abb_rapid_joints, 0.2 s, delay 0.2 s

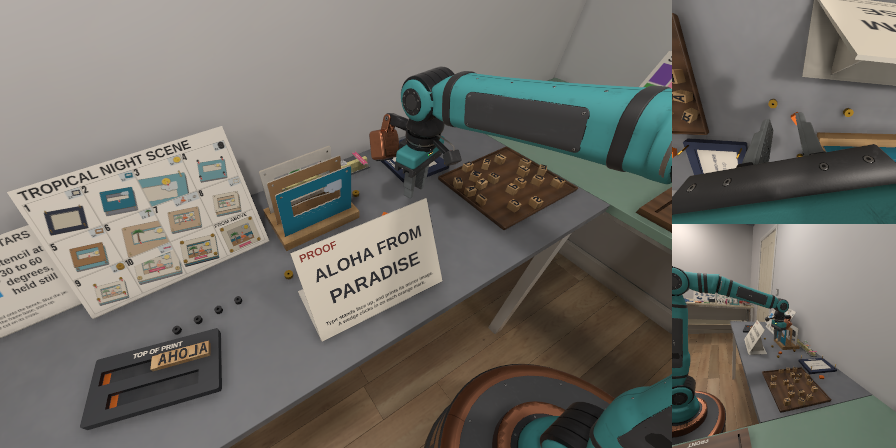R joints 4 -2 106 0 77 -12, 626 -38 131, 0 1 -100, -14 99 1, 33. Base. Camera 253 432 632, 57 -37 -73, -59 -80 -6
MoveAbsJ [4.0,-2.5,105.5,0.4,76.9,-12.4], vmax, fine, tool0;
g_MoveTo 33.0;
Set_base [0.0,0.0,0.0];

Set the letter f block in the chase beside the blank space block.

MoveAbsJ [17.9,-1.8,104.8,0.0,76.8,-51.9], vmax, fine, tool0;
